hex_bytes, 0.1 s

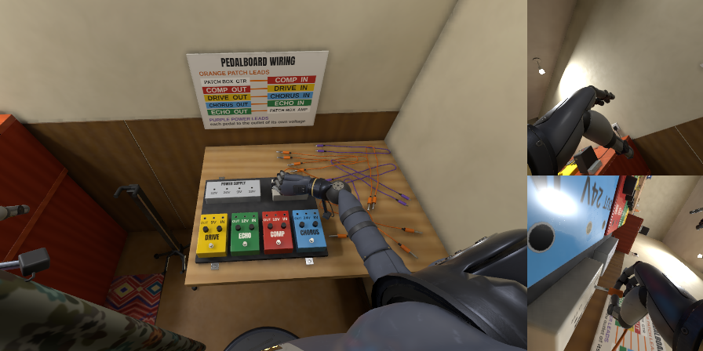R 58 650 523, -37 36 86, -92 -4 -38, 1, tips 17 35 105, 19 57 108, 7 45 63, -10 43 55, -22 42 51. L -448 312 244, -34 50 80, 20 87 -46, 96, tips 15 12 123, 21 -106 124, 4 -106 125, -13 -107 122, -28 -104 102. Base. Head -23 51. Camera 748, 0 77 63, 100 0 0

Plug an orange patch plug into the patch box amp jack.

7D08027EE800800800FFF800800800800800800800800800800800800800800800800800800800800800000800800800800800800800800800800800800800800800800800800800800
